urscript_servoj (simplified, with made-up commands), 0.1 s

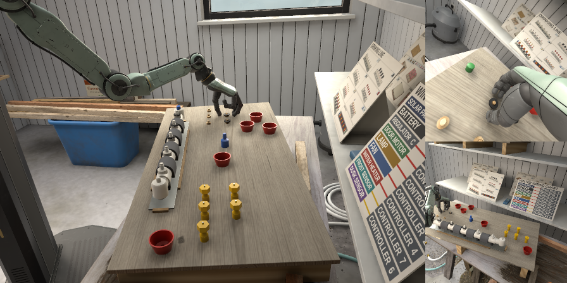R joints -21 31 68 -22 -69 38, 749 205 742, -1 0 -100, 97 -24 -1, 45, tips 19 24 149, 31 88 150, 8 88 150, -13 49 80. Torso joints 566. Base. Camera 396 -1098 1264, 19 88 -44, 97 -24 -7
servoj([-0.3746, 0.5492, 1.1839, -0.3767, -1.2116, 0.6589])
rq_move(156)
set_thumb([0.019, 0.024, 0.149])
set_index([0.031, 0.088, 0.150])
set_middle([0.008, 0.088, 0.150])
set_ring([-0.013, 0.049, 0.080])
set_torso([0.566])
set_base([0.000, 0.000, 0.0000])

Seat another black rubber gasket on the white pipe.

servoj([-0.3747, 0.5476, 1.1795, -0.3778, -1.2053, 0.6621])
set_ring([-0.013, 0.048, 0.079])
set_base([0.000, 0.000, -0.0001])
